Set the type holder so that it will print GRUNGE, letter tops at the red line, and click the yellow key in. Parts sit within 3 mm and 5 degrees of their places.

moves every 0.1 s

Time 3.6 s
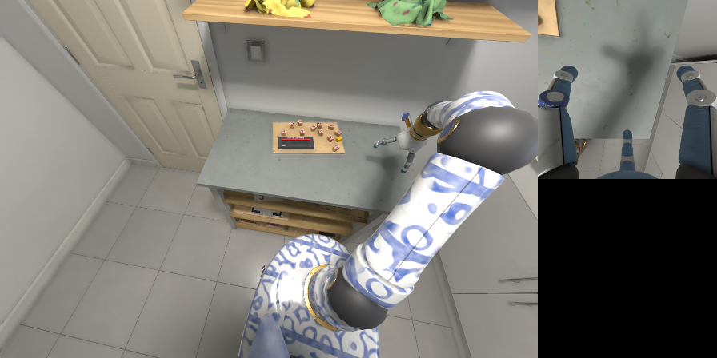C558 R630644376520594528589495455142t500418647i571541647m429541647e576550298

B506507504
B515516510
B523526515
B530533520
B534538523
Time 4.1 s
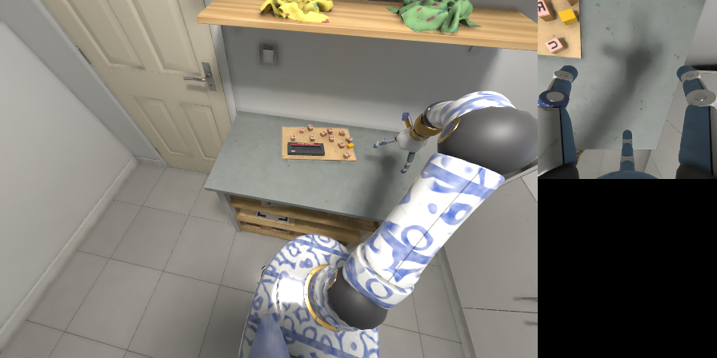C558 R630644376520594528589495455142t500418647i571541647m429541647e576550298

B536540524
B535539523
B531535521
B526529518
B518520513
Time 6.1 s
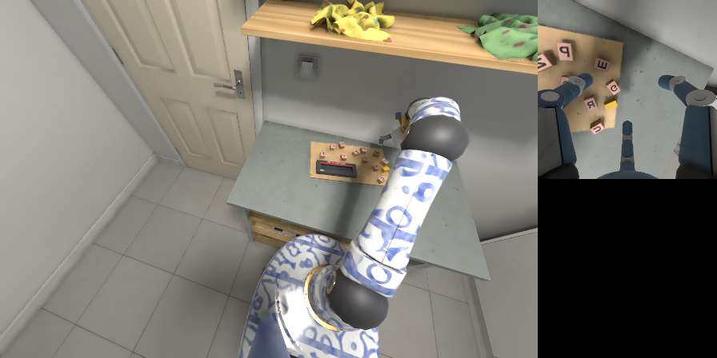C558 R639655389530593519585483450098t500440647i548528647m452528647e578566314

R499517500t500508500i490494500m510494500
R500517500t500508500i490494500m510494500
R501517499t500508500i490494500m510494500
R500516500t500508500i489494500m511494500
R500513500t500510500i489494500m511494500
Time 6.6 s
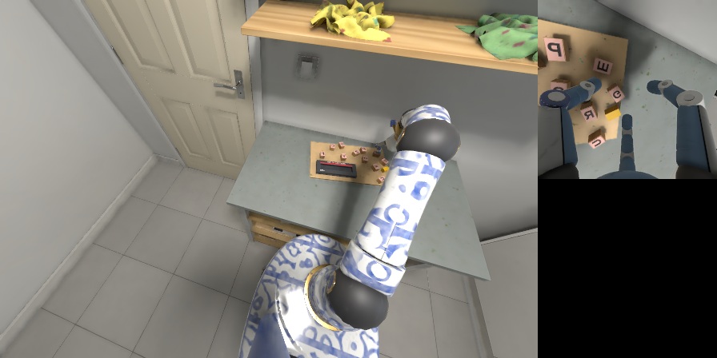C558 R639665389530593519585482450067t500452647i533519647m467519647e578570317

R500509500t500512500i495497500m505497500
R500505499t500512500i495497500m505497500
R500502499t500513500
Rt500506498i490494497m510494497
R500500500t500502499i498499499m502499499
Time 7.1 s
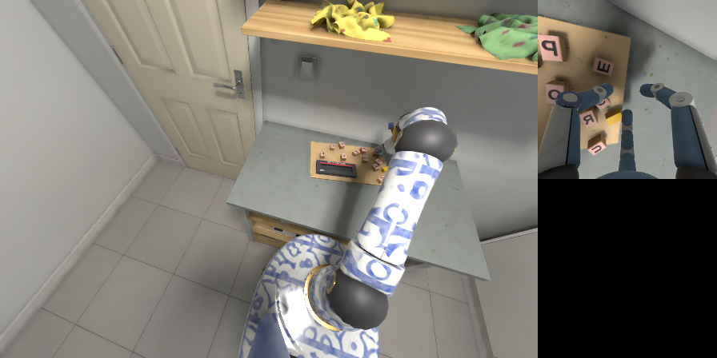C558 R639668389530593519585483450042t500469647i524514647m476514647e579571317

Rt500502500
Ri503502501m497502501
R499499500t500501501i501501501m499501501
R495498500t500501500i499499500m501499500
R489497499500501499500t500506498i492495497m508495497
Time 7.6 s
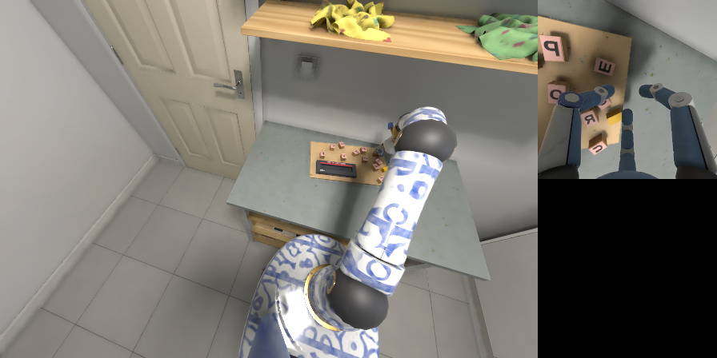C558 R638667389530593519585483450040t500471647i524514647m476514647e578571317

R484496499t500503499i497499499m503499499
R481496499499501500500t500501500i501501501m499501501
R487500499
R495503500
R499504500
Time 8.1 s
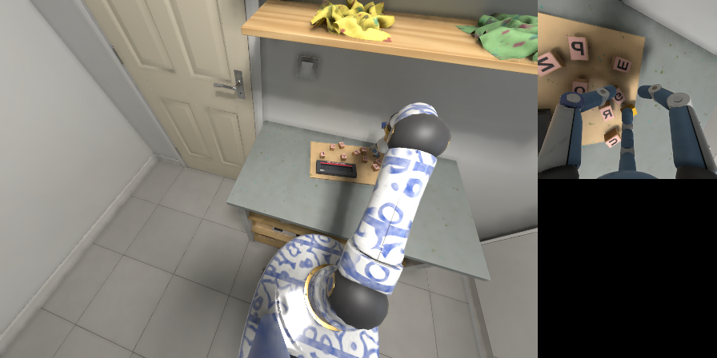C558 R631667389531593518584482449037t500473646i522513647m478513647e573568318

R500503500
R500502500
hold
hold
hold
R502502501
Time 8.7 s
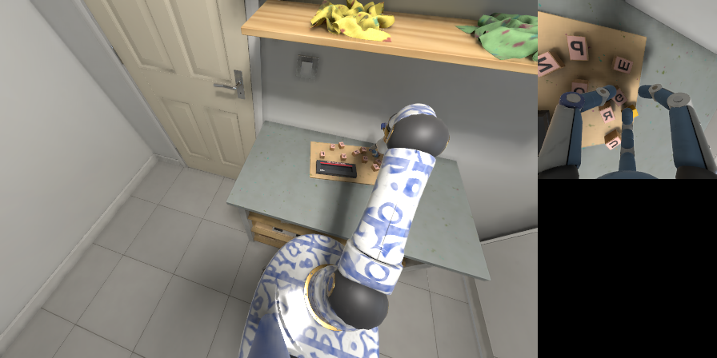C558 R631668389531593518584482449037t500473646i523513647m477513647e573569318

R504504502500499500500
R504506501
R502507500
R500508500
R500507500t500502500i497498500m503498500
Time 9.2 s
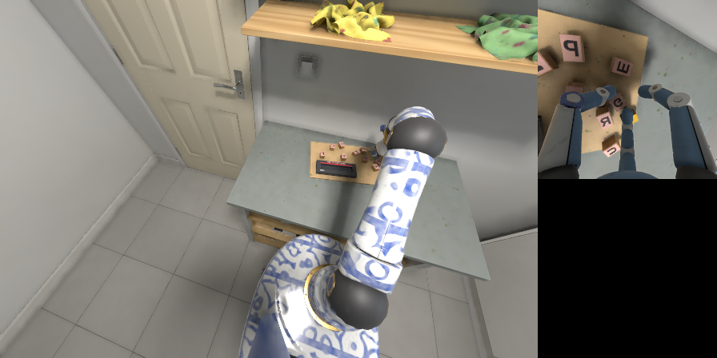C558 R632671389531593518585482450037t500473646i523513647m477513647e574571319

R500505500t500504500i495497500m505497500
R500503500t500504500
R500502500t500501500i499499499m502499499
Rt500503498i496498497m505496497
Rt500505498i495497497m506494496
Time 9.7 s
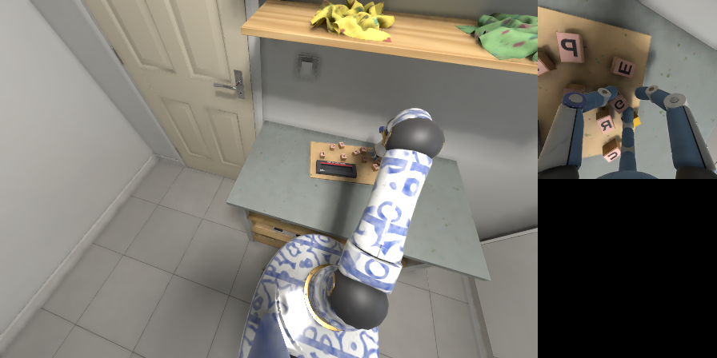C558 R632673389531593518585482450030t500475646i518510646m481513647e574572320

Rt500506498i494497498m506494497
Rm505494498
hold
hold
R500497500
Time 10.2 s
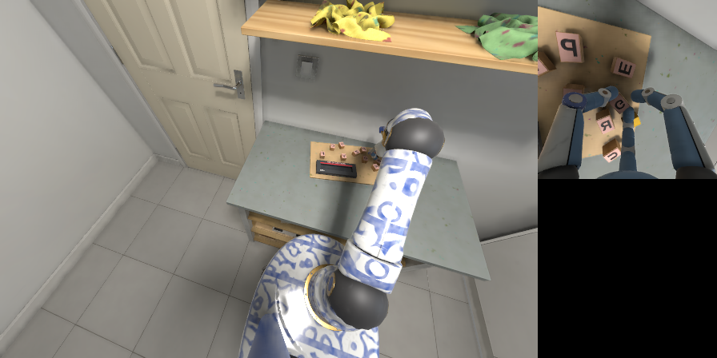C558 R632673389531593518585482450024t500476646i512507644m482513646e575572320

R500493500
R498485499500497500500m504493497
R495479498499492501500
R489478496496482501500
R481483494493470502500
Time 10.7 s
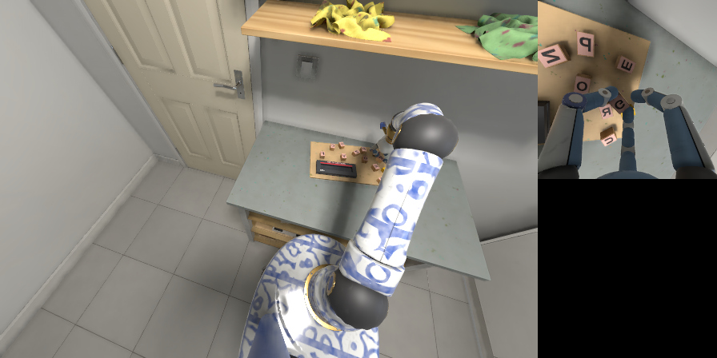C558 R630665388528594520591481463024t500476646i512507644m482512646e575566315

R475490492493459502500
R472496491494452502500e522486475
R470499491496449502500m503492498e525490474
R469500491498449501500e525494475
R469501490501449500500e525497475
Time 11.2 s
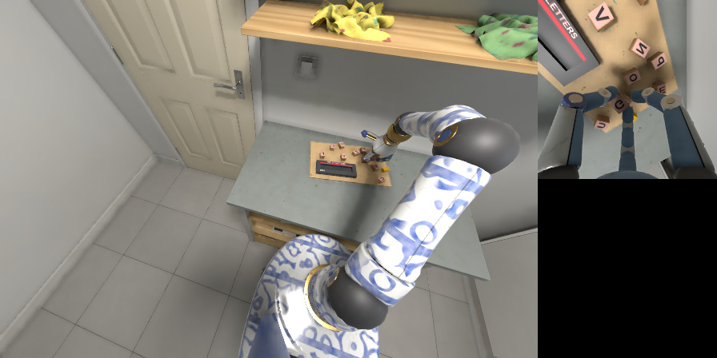C558 R614662384506596526586482548025t500476646i512507644m481512646e585559302

R469500490504449500500
R469500490506449500500
R469501491508449499500
R470501491511450498500
R471502491512453498500
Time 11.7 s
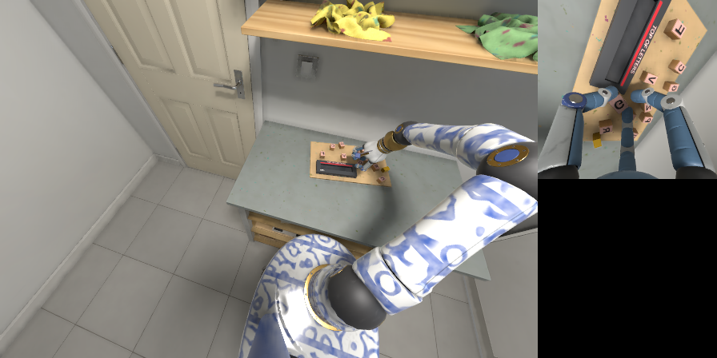C558 R597662378481593532511470595025t500476646i512507644m480511647e598560290

R476506492512462498500
R483510495510473499500
R490510497506485500500
R496507499502494500500
R498504499
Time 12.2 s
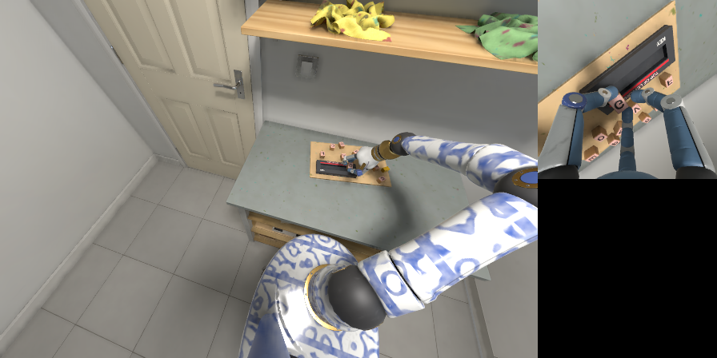C558 R588666376469589534470457585025t500476646i512507644m480511647e607567285

hold
R500500500
hold
R501500500500499500500
R502500499500497500500
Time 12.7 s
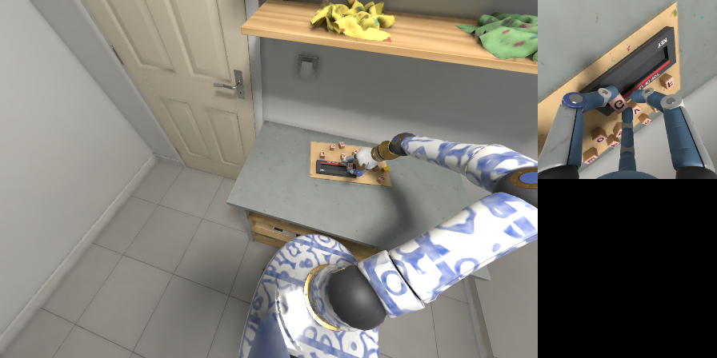C558 R589667376469589534469457585025t500476646i512507644m480511647e607567285

R504501498500495501500
R505502498501494501500
R504503499500496500500
R502504500
R500504500499500500500
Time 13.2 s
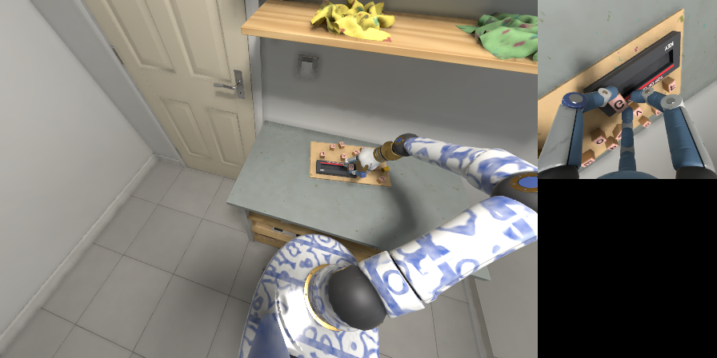C558 R590668375466589532463457582025t500476646i512507644m480511647e610570285

R501502500498500501500
R501501500494500501500
R500501501490500501500
R500500503488500501500
R501501503487500502500
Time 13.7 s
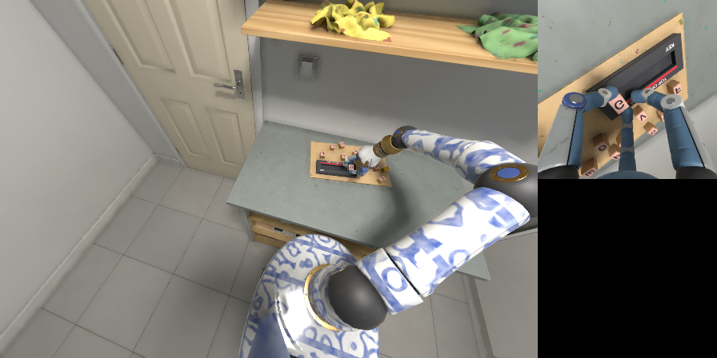C558 R591669376464592517464469588025t500476646i512507644m480512647e608573291

R502502504488500502500
R501502504490500502500
R501503502494500501500
R501503502497500500500
R500502501
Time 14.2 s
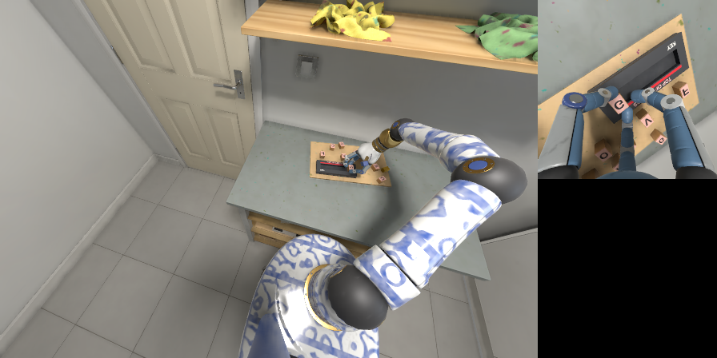C558 R591671377462592505465480591025t500476646i512507644m480511647e606578299

hold
hold
Rt500504498m504494498
R500500500t500502499m502498499
Rt500499500m499500500
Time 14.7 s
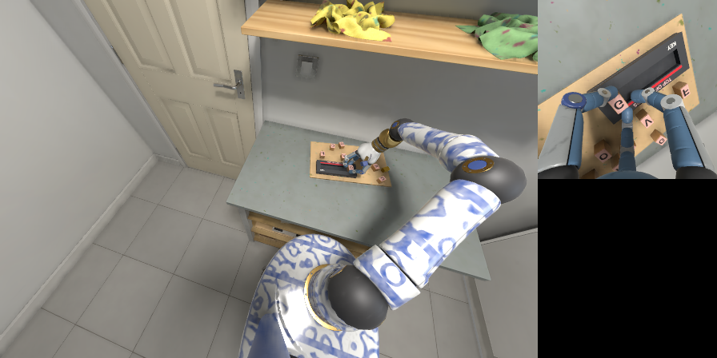C558 R591671377462592505465480591026t500475646i512507644m480512647e606578300

Ri501501500m499501500
Rt500498500i502501500m498501500
R500499500t500501500i501501500m499500500
R500496500t500498500i503501500m498501500
R501494500t500497500i503502500m497501500
